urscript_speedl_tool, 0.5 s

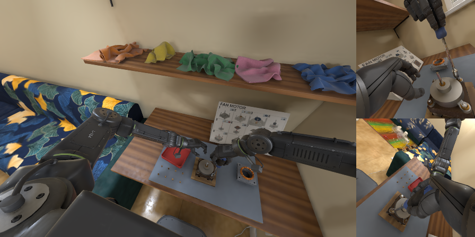R 182 509 226, 5 100 -5, -96 7 28, 21, tips 12 21 104, 21 54 105, 5 56 105, -8 36 47, -18 35 43. L 128 604 324, 48 86 -18, -86 43 -26, 26, tips 12 -20 104, 20 -59 106, 5 -58 105, -8 -34 55, -18 -33 50. Base. Camera 756, 0 71 70, 100 0 0

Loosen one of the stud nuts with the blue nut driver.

speedl(in_tool([-0.002, 0.002, 0.001, -0.07, 0.09, 1.85]), a=5) # right
rq_move(236) # right
set_thumb([0.000, 0.000, 0.000]) # right
set_index([0.000, 0.000, 0.000]) # right
set_middle([0.000, 0.000, 0.000]) # right
set_ring([0.000, 0.000, 0.000]) # right
set_little([0.000, 0.000, 0.000]) # right
speedl(in_tool([0.000, 0.000, 0.000, 0.00, 0.00, 0.00]), a=5) # left
rq_move(173) # left
set_thumb([0.000, 0.000, 0.000]) # left
set_index([0.000, 0.000, 0.000]) # left
set_middle([0.000, 0.000, 0.000]) # left
set_ring([0.000, 0.000, 0.000]) # left
set_little([0.000, 0.000, 0.000]) # left
set_base([0.000, 0.000, 0.000])
